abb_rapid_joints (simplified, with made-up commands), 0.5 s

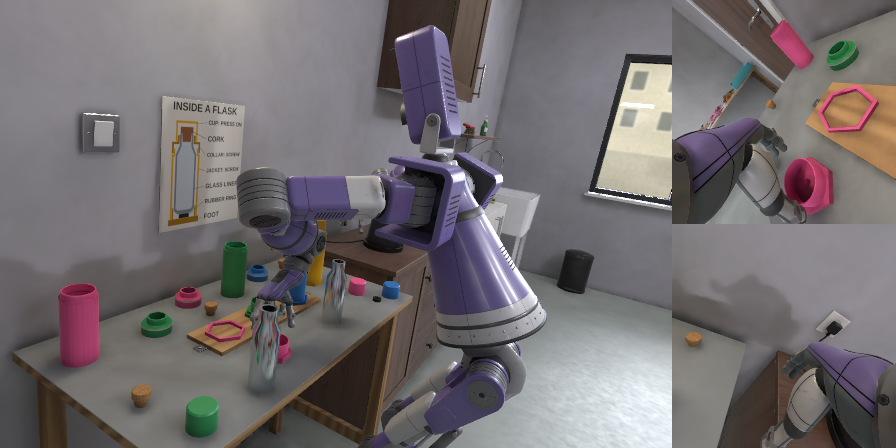R joints 137 81 -123 125 -131 65 -103, 468 -351 173, 1 -1 -100, 93 -36 1, 85, tips 14 -3 124, 24 96 126, 7 97 125, -10 40 66. L joints 118 57 -129 135 61 -103 154, 299 304 72, -24 7 -97, -26 -96 0, 77, tips 15 0 124, 24 -92 125, 6 -93 125, -10 -40 66. Torso joints 433. Base. Camera -246 1052 571, 47 -85 -24, -85 -51 13
T_ROB_R: MoveAbsJ [137.1,80.9,-123.1,124.6,-131.4,65.4,-103.5], v10, fine, tool0;
T_ROB_R: g_MoveTo 84.6;
T_ROB_R: Set_thumb [14.5,-3.1,124.3];
T_ROB_R: Set_index [23.7,96.0,125.8];
T_ROB_R: Set_middle [6.6,97.0,125.4];
T_ROB_R: Set_ring [-9.8,40.4,66.1];
T_ROB_L: MoveAbsJ [117.8,56.8,-129.4,134.9,60.7,-103.0,154.4], v10, fine, tool0;
T_ROB_L: g_MoveTo 77.2;
T_ROB_L: Set_thumb [15.1,-0.5,124.3];
T_ROB_L: Set_index [23.9,-92.2,125.3];
T_ROB_L: Set_middle [6.0,-93.1,124.8];
T_ROB_L: Set_ring [-9.9,-40.3,65.8];
Set_torso [432.8];
Set_base [0.0,0.0,0.0];

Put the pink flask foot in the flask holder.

T_ROB_R: Set_thumb [14.5,-3.0,124.3];
T_ROB_R: Set_index [24.2,95.4,125.7];
T_ROB_R: Set_middle [6.6,97.1,125.4];
T_ROB_R: Set_ring [-9.8,40.2,65.7];
T_ROB_L: MoveAbsJ [113.1,54.5,-130.0,131.7,57.5,-100.7,156.1], v60, fine, tool0;
T_ROB_L: g_MoveTo 68.2;
T_ROB_L: Set_thumb [15.1,-8.2,124.3];
T_ROB_L: Set_index [23.9,-88.0,125.2];
T_ROB_L: Set_middle [6.0,-88.5,124.8];
T_ROB_L: Set_ring [-9.9,-40.2,65.1];
